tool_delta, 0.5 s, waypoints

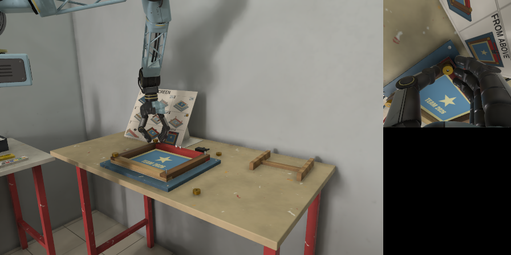R -182 364 1260, 3 100 0, 97 -3 24, 31, tips 0 -28 176, 30 26 178, 0 26 178, -30 26 178. Camera 433, -1 25 97, 100 2 0

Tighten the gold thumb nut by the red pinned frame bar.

R499501501500502423499t500500500i500500500m500501500r500500500
